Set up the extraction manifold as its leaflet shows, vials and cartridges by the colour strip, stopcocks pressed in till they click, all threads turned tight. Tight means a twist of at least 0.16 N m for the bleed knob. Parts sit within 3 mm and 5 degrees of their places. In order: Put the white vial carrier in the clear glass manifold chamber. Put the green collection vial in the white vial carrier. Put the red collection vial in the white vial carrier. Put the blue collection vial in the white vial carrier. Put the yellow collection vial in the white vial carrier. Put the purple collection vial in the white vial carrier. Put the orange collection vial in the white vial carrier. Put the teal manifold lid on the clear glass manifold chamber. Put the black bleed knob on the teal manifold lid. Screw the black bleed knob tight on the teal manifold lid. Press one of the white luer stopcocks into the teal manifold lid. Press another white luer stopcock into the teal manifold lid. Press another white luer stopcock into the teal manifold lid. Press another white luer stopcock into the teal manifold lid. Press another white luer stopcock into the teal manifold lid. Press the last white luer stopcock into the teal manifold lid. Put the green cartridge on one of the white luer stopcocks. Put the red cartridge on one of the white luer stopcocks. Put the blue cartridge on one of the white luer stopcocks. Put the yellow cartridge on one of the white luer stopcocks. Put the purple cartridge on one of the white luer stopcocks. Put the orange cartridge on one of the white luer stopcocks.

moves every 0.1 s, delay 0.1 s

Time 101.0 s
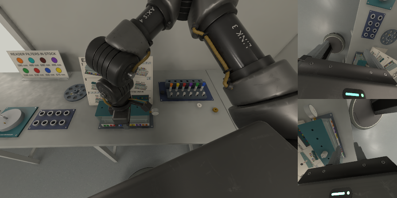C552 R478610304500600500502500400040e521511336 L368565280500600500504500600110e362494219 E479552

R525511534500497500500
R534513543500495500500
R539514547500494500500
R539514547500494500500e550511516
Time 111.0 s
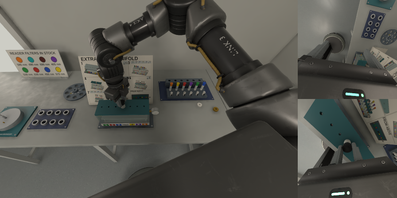C552 R467617333500600500552500586028e522521341 L368564280500600500504500600110e362493218 E479552

R501501500500562500500e503511505
R501501500500561500500e500503501
R501501500500562500500e500500500
R501501500500562500500
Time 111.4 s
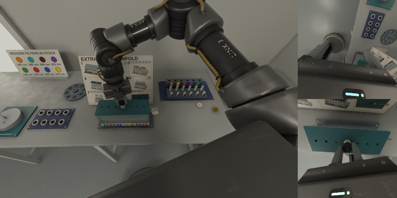C552 R467617333500600500598500520028e523525342 L368564280500600500504500600110e362493218 E479552

R501501501500562500500e500500500
R501501501500561500500
R501501500500561500500e500500500
R501501500500561500500e500497499
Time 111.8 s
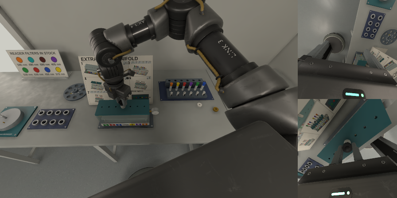C552 R467617333500600500581500441028e523526343 L368564280500600500504500600110e362493218 E479552

R500501500500562500500
R501501500500562500500e499498499
R500501500500561500500
R501501500500562500500e500503501
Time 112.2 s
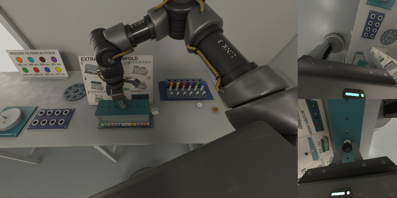C552 R467617333500600500511500401028e523526342 L368564280500600500504500600110e362493218 E479552

R501501500500559500500e500500500
R501501500500548501500
R501501500500535500500e500500500
R500501500500519500500
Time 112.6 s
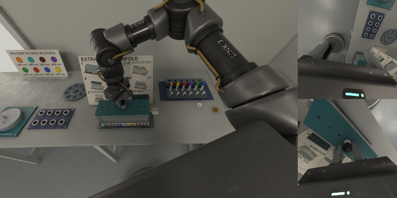C552 R467617333500600500442500418028e523526342 L368564280500600500504500600110e362493218 E479552

R500501500500507500500
hold
hold
R500501500500500500510
R500501500500500500508
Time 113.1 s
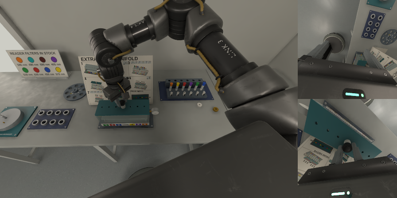C552 R467617333500600500434500425028e523526342 L368564280500600500504500600110e362493218 E479552

hold
hold
R501499500500498500500
R501499500500489500500
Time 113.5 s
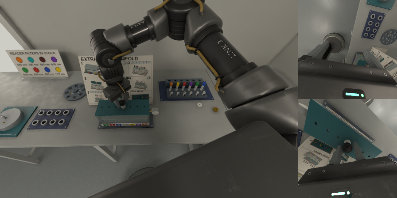C552 R467617333500600500433500425036e523526342 L368564280500600500504500600110e362493218 E479552

R500499500500477500500
R500500500500461500500
R500500500500448500500e498488495
R500500499500441500500
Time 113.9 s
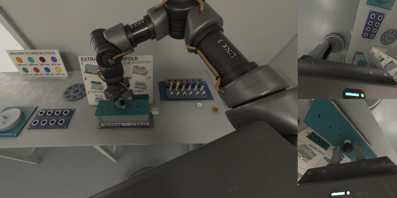C552 R467617333500600500457500410036e523525342 L368564280500600500504500600110e362493218 E479552

R500499499500440500500
R500500499500439500500
R501500501500438500500e496487493
R500500501500439500500
